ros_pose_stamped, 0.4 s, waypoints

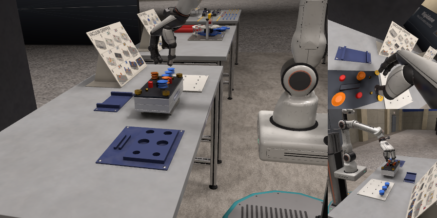R 572 -78 164, 1 0 -100, 84 -54 1, 46, tips 21 33 176, 34 100 178, 9 100 178, -14 57 94, -30 55 85. Base. Camera 252 1203 468, 23 -90 -37, -97 -23 -4
pose: {position: {x: 0.5720, y: -0.0781, z: 0.1636}, orientation: {x: 0.877, y: 0.480, z: 0.002, w: 0.004}}
gripper: {position: 0.0459}
thumb: {thumb_x: 0.0208, thumb_y: 0.0327, thumb_z: 0.1764}
index: {index_x: 0.0337, index_y: 0.0996, index_z: 0.1782}
middle: {middle_x: 0.0089, middle_y: 0.1001, middle_z: 0.1779}
ring: {ring_x: -0.0137, ring_y: 0.0568, ring_z: 0.0938}
little: {little_x: -0.0305, little_y: 0.0555, little_z: 0.0849}
base: {forward: 0.0000, left: 0.0000, turn_left: 0.000}

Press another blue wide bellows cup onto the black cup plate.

pose: {position: {x: 0.6055, y: -0.2379, z: 0.1301}, orientation: {x: 0.888, y: 0.460, z: 0.000, w: 0.005}}
gripper: {position: 0.0461}
thumb: {thumb_x: 0.0210, thumb_y: 0.0325, thumb_z: 0.1765}
index: {index_x: 0.0337, index_y: 0.0995, index_z: 0.1781}
middle: {middle_x: 0.0093, middle_y: 0.0999, middle_z: 0.1778}
ring: {ring_x: -0.0138, ring_y: 0.0567, ring_z: 0.0937}
little: {little_x: -0.0300, little_y: 0.0547, little_z: 0.0841}
base: {forward: 0.0000, left: -0.0001, turn_left: 0.000}
